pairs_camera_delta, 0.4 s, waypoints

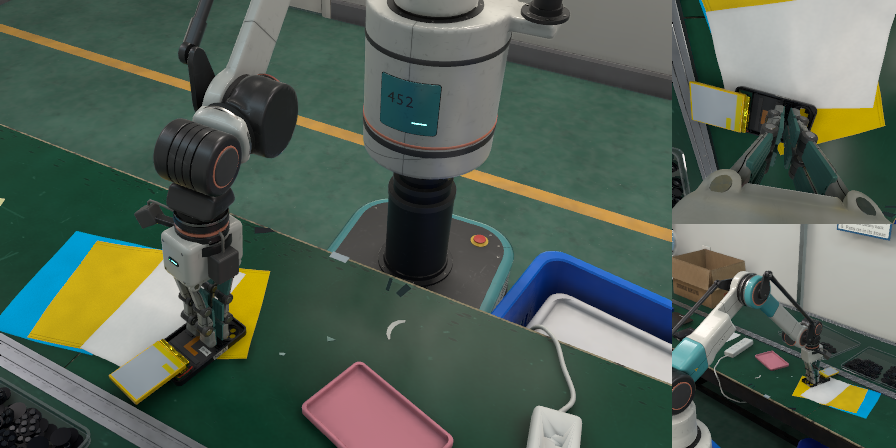R -168 130 890, -7 80 59, 67 -40 63, 8. Camera 711, -1 -75 -66

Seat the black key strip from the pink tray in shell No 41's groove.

position x=+3 y=-43 z=-29 rotation rx=-7.6 ry=-2.5 rz=+2.9 grip=+41
